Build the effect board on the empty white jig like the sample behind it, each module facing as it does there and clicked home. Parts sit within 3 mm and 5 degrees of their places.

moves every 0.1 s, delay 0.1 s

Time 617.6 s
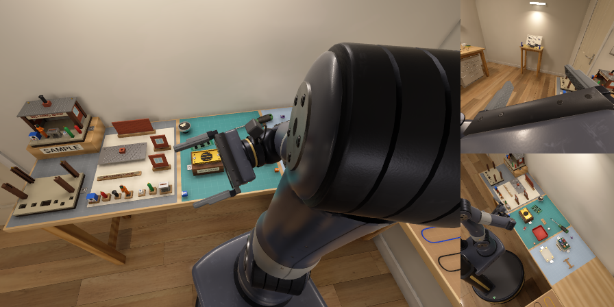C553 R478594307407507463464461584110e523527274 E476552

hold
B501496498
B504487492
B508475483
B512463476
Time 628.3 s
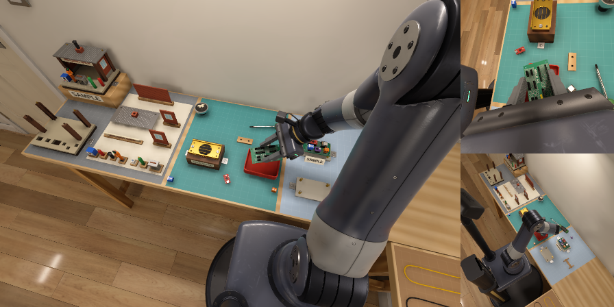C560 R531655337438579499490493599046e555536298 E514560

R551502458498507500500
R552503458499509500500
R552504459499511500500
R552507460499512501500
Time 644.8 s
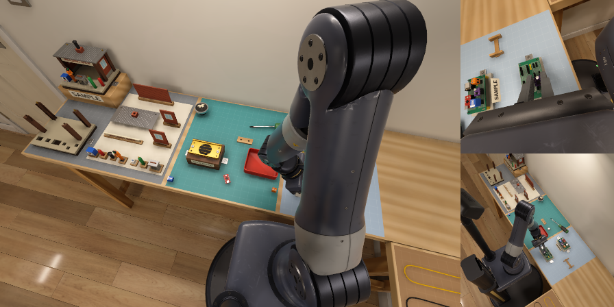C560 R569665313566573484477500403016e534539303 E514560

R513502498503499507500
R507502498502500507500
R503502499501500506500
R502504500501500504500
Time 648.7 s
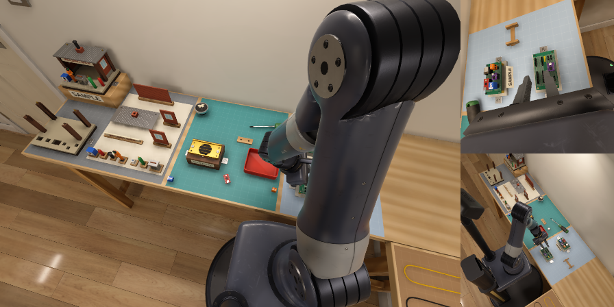C560 R565661323564577502496506400032e534535296 E514560

R463501549498477504500
R463501548498478503500
R464501546498479503500
R468503541498481502500
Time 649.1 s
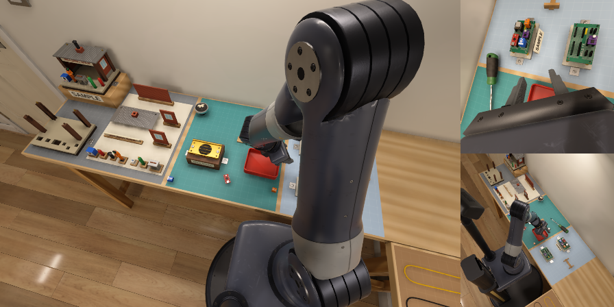C560 R549661345555581520530503405049e529537298 E514560

R474505534499485501500
R483508523499490501500
R492509512498494500500
R498505504
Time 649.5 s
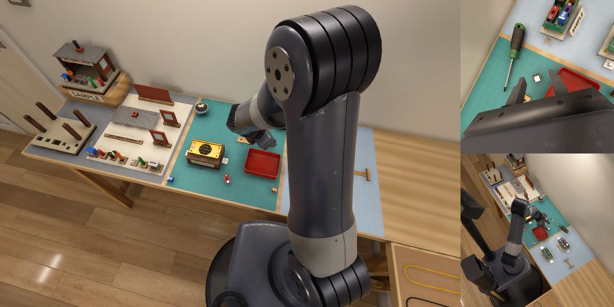C560 R537664360548583529550501414049e525542303 E514560

R500501500
hold
R501500499
hold
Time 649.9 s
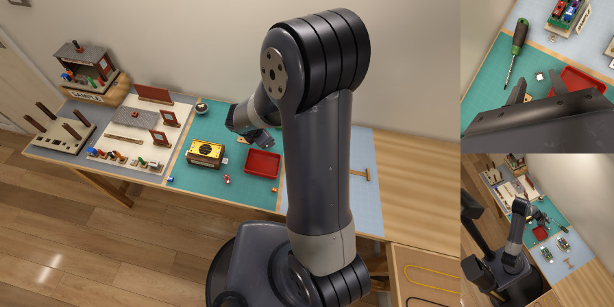C560 R536665361548583529552500415049e524543305 E514560

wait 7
R504508501500499500500
R507516503500498500490
R508520504
R507520503501498500486
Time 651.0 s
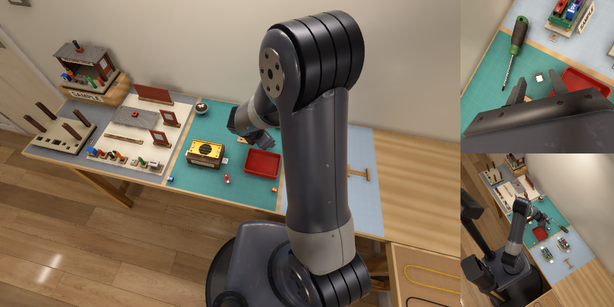C560 R537668362548583529553500415049e524545308 E514560

R504515501
R502509500
hold
R501501499
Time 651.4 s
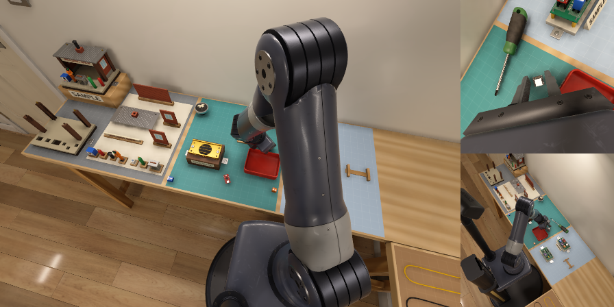C560 R539676363547583531555500416032e523549313 E514560

R500500499
hold
hold
hold
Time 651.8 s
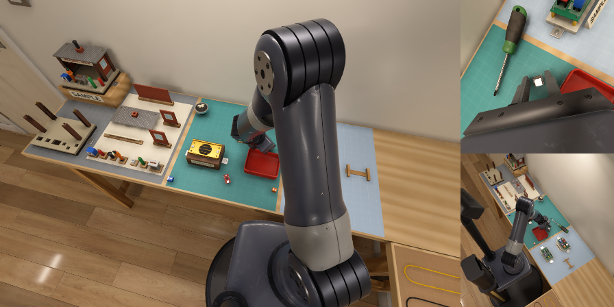C560 R539676363547583531555500416032e523550313 E514560

R501499499500500500468
hold
hold
hold
hold
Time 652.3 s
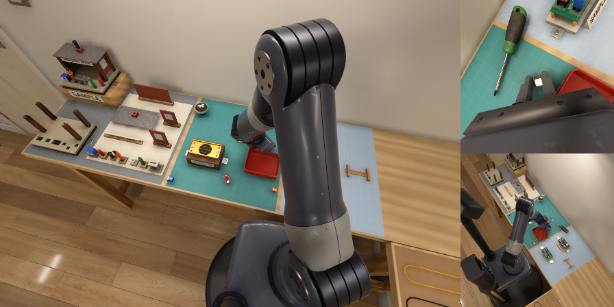C560 R539676363547583531555500416021e523549313 E514560

hold
R501490500502500501500
R501481500503499502500
R504475496502494502500
R507474494501487501500
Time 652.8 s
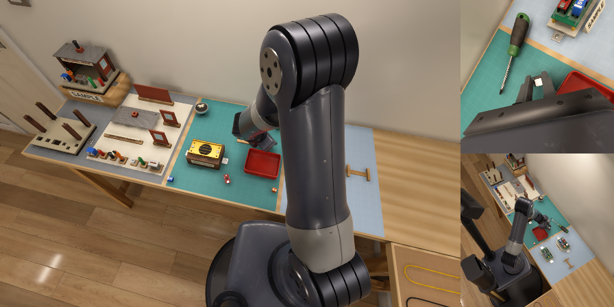C560 R539671363545583534556503417021e525546310 E514560

R511479490499480500500
R514487487496476499500
R514493486495474499500
R514496486494474499500
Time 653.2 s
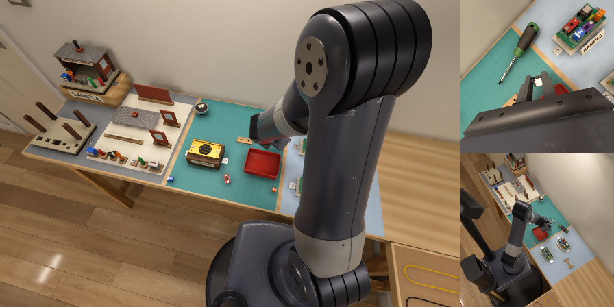C560 R544663359533584543579500439021e532538300 E514560

R515497485494474498500
R516498484495474498500
R517499482496473499500
R517500482496474500500
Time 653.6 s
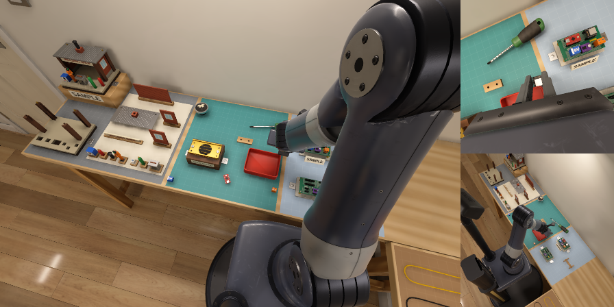C560 R550662352516587546597495475021e541533293 E514560

R518500480496473500500
R518500480496473499500
R518500480498474499500
R518501480498474500500
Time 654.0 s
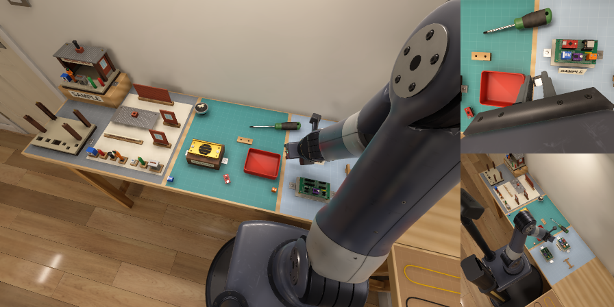C560 R557662344498590543599495516021e551531287 E514560

R519501480499473501500
R519501479499473501500
R518501479500473502500
R517501480501473502500
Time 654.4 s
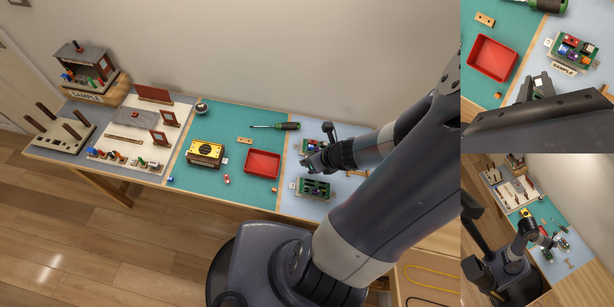C560 R565662335479590538584497553021e560531284 E514560

R517501481501473503500
R516501480501473503500
R515501481502474503500
R514502481503474504500
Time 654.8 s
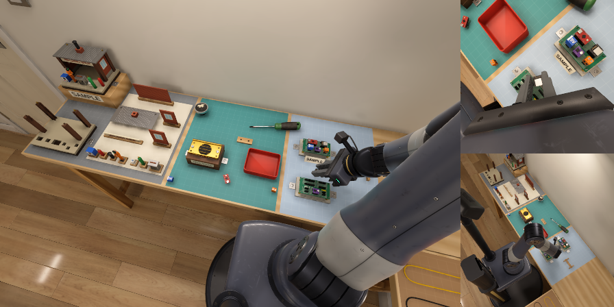C560 R571663326461588528556499583021e570533284 E514560

R512503484502477504500
R510503487501481504500
R506505491500487503500
R504506494500492503500
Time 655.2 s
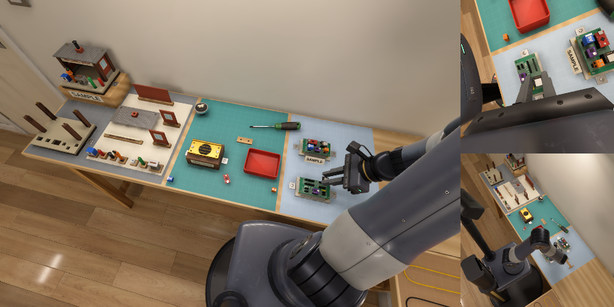C560 R576664319448584516527499596021e579537286 E514560

hold
R500501499500499500500
hold
hold
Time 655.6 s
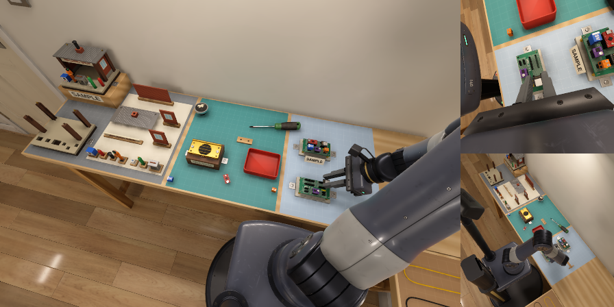C560 R577665318446583513523500597021e583539288 E514560

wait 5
R498500500499500498500
R497501499499500496500
R497501499499500494500
R498501499499500494500
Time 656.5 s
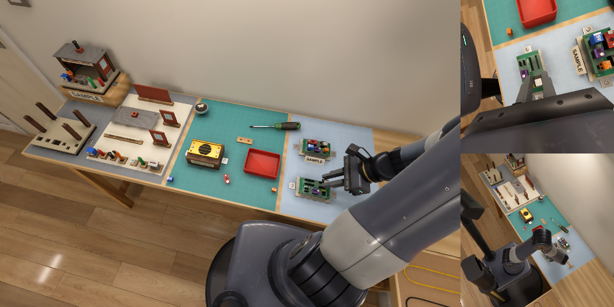C560 R576665318448585512523500597021e581538287 E514560

R498502500499500496500
R500504500499500498500
R500504500
R500504500
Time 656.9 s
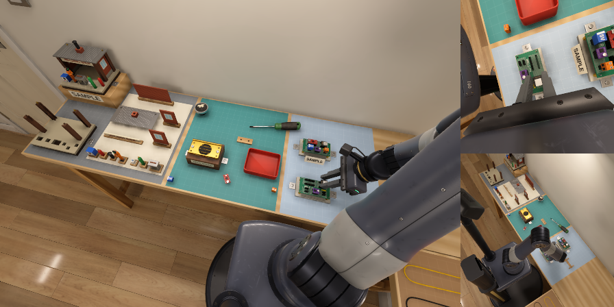C560 R576667318454588511522500597021e578537288 E514560

R499503500
R497502500
R495502500
R495502501
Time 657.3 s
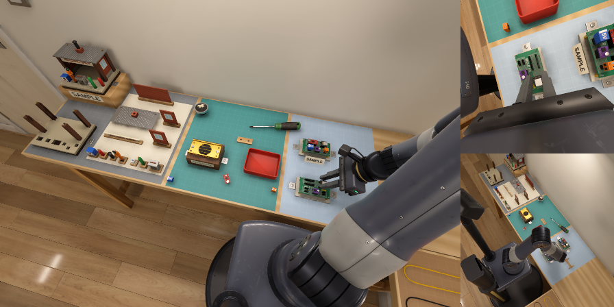C560 R575668319454588511522500597021e579538289 E514560

R496503500501500504500
R497504500502500507500
R498507500502500508500
R499511500501500506500
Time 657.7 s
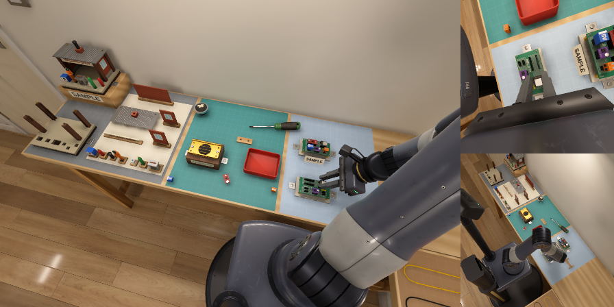C560 R575668319450586512522500598021e580539289 E514560

R499514500501500504500
R499516499
R500514499500500500500
R500513499499500500500
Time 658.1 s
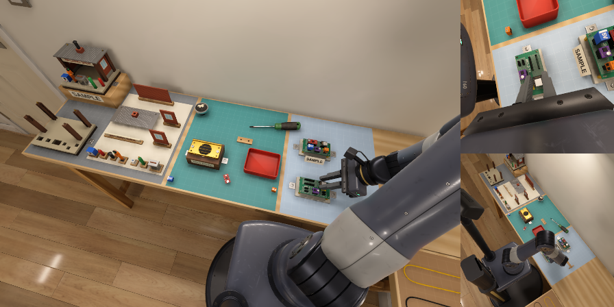C560 R576669319444582513522499598021e586542291 E514560

hold
R500512499
R500506499
R500500499
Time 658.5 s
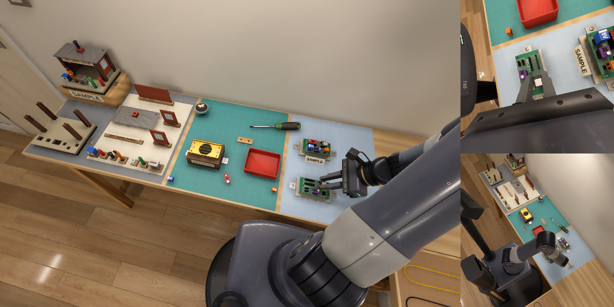C560 R576669319442581514522499597021e587543291 E514560

R500498499
hold
hold
hold
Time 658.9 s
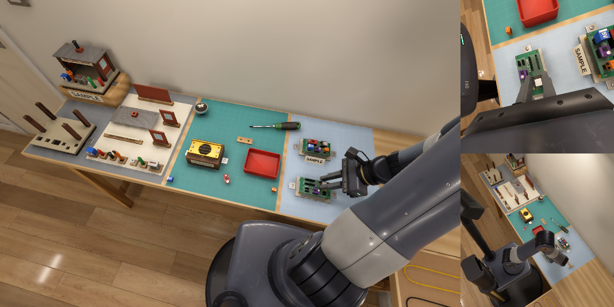C560 R576669318444582513522500597021e585542290 E514560

R500500500500500500510
R500500500500500500505
hold
hold
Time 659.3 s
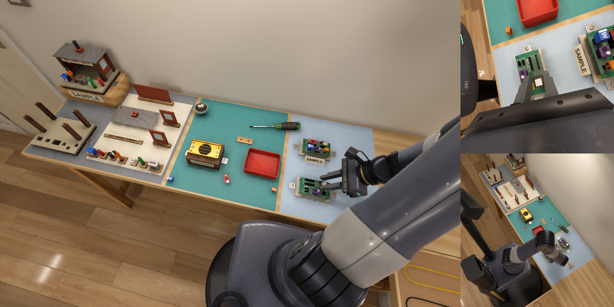C560 R576669318444582513522500598026e585542290 E514560

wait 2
R499490499502500498500
R495481499503501496500
R479481499503505496500
R460487498502509498513
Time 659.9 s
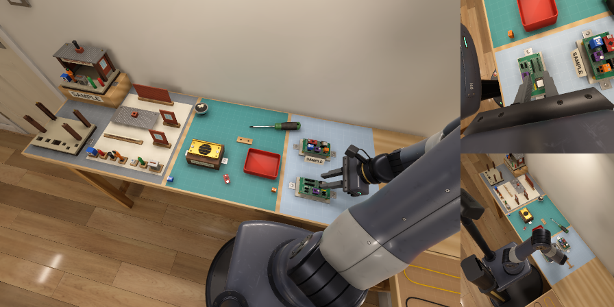C560 R574664318448584516524496597026e581538287 E514560

R445493496500510499500
R438498495498509499500
R443501494498505499500
R452503494498501499500
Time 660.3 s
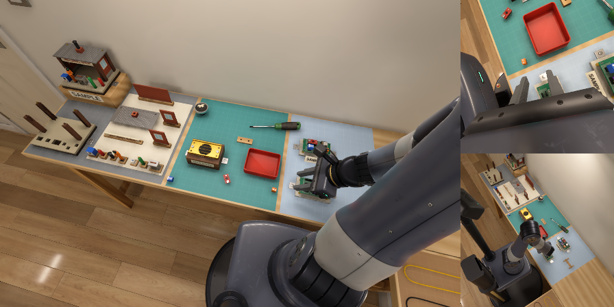C560 R550661317453585521536497593039e566531282 E514560

R467505496497499499500
R480507497497499500500
R492505498
hold
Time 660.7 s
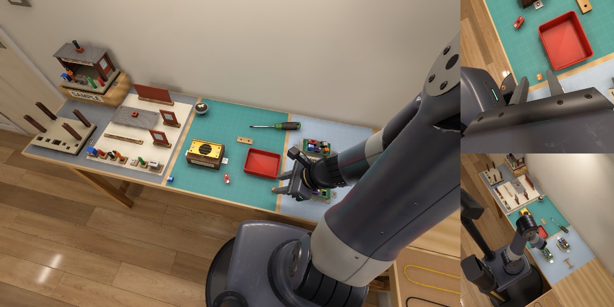C560 R538664315454587518536500593039e558530285 E514560

R500500500
hold
hold
hold
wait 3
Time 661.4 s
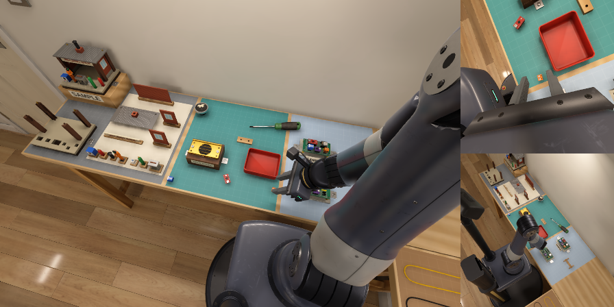C560 R538664315453587518535500594039e558531286 E514560

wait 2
R499508501
R498517501500499500490
R498521501
R499521501500500500488
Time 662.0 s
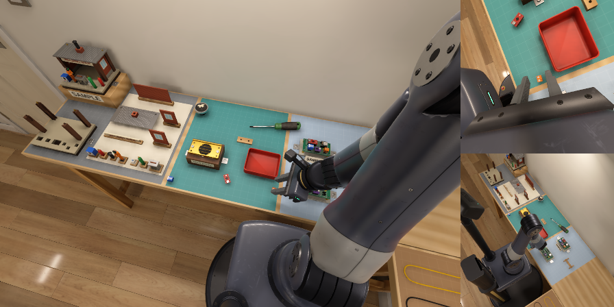C560 R537669315453587517535500594030e559533291 E514560

R500515501
R500509500
R500504499
R500501499
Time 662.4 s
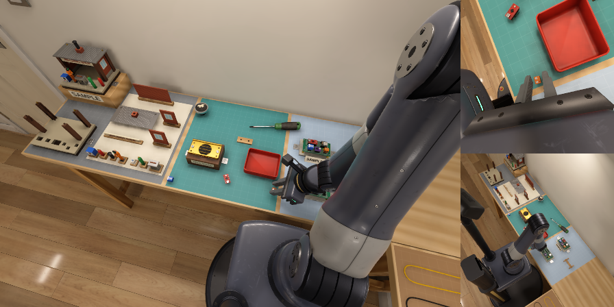C560 R537675316453587518535500594022e562539301 E514560

hold
hold
R500500500500500500478
hold
hold
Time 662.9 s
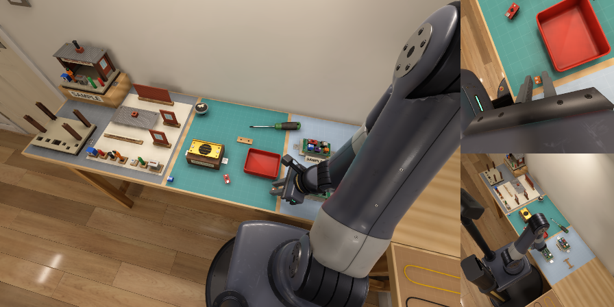C560 R537675316453587518535500594017e562539301 E514560

hold
hold
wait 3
R501490500503500499500
R501481500506499498500
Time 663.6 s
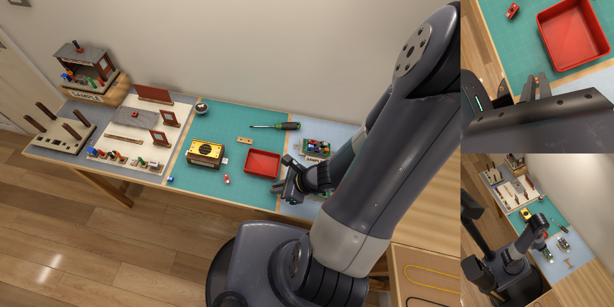C560 R537674316453587518535499594011e562539301 E514560

R503476500509494496500
R505476500511488494500
R507482500511482493500
R509489499509477492500
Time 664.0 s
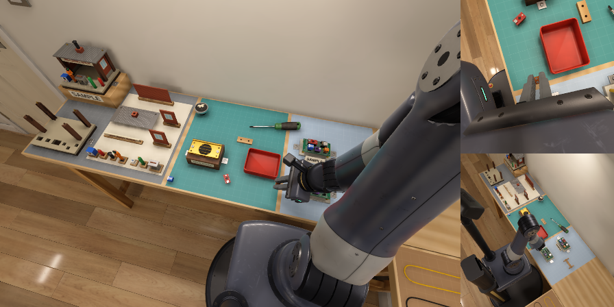C560 R538665316457587525522483596011e558532287 E514560

R509494499507474491500
R509496498507473491500
R509498498506474491500
R510499498505473491500
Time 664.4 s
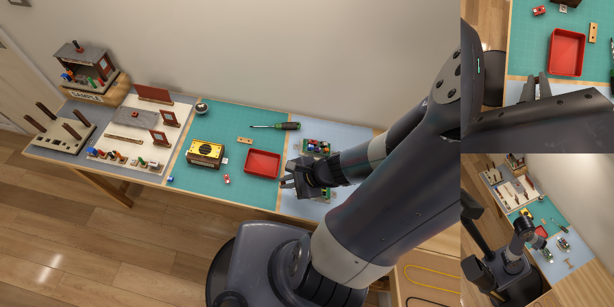C560 R542662315459589519482472594011e556529281 E514560

R509500498504473491500
R509500498503473491500
R509500497502474491500
R509500498502473491500
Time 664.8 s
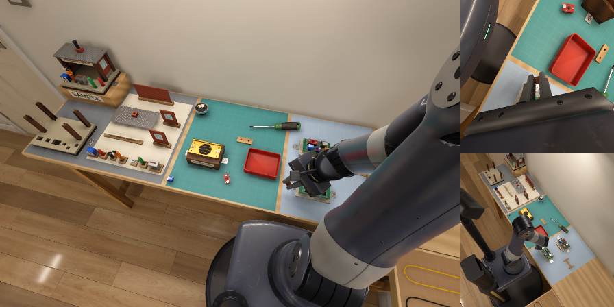C560 R546662315466594508442472577011e555529280 E514560

R509500498502473491500
R509500498501473492500
R509500497500473492500
R510501498500473491500
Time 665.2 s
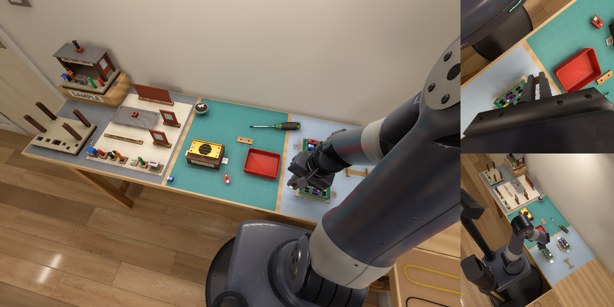C560 R550662314476597498414480546011e554528280 E514560

R510500498500473491500
R510500498499473492500
R509500498498473492500
R509500498497473492500
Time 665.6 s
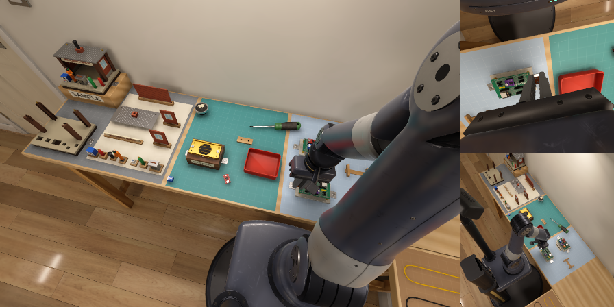C560 R555662313491599491401491506011e552529281 E514560

R510500498497473492500
R510500499497473492500
R510500499496474492500
R510500498495473492500
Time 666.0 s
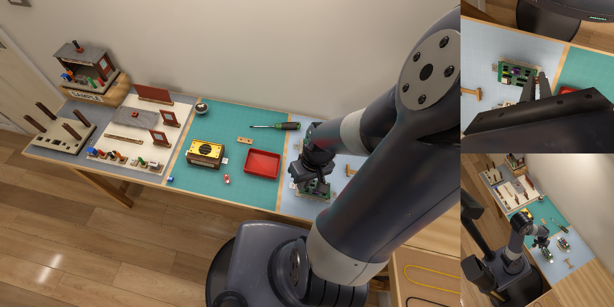C560 R559662313508599486406502466011e549529283 E514560

R510499498495473492500
R510499499495473492500
R510500499494474492500
R510500499493474492500
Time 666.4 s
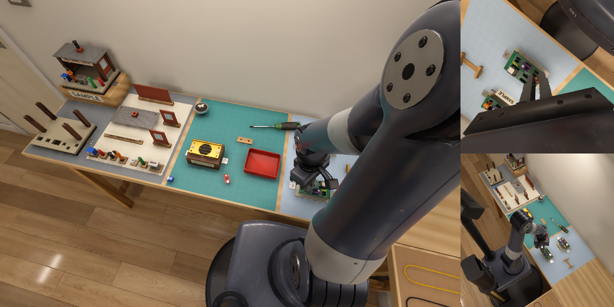C560 R563662312525596485428508431011e547530285 E514560

R510499499493474492500
R510499500492474492500
R509500500493477493500
R508501500494482494500
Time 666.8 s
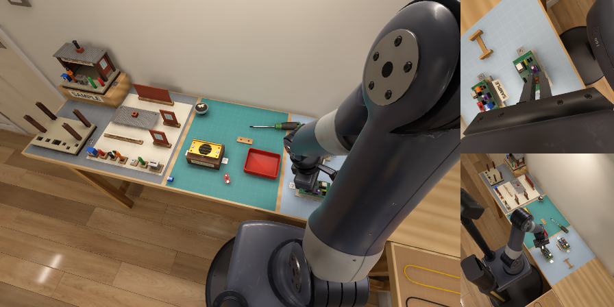C560 R568662312542590487461505408011e544531287 E514560

R505501499495487495500
R503501499496492497500
R502501499498496499500
R501500500
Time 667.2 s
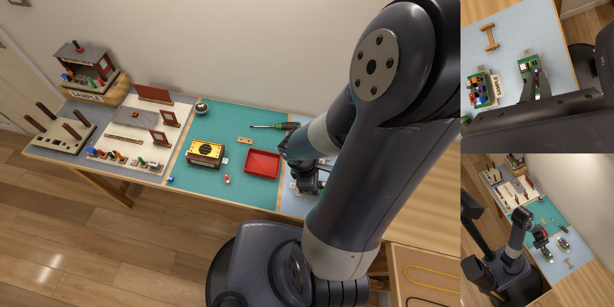C560 R569663312549587489478500403011e543532290 E514560

hold
hold
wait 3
R510500497501500502500
R520500496501500505500
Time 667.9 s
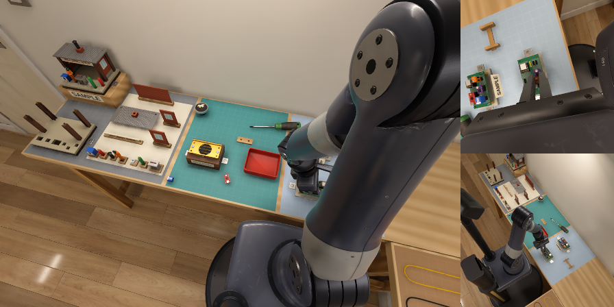C560 R570663312548587489478500402011e543532290 E514560

R525500495502500507500
R524501495502500507500
R517504496502500507500
R509507499501500506500
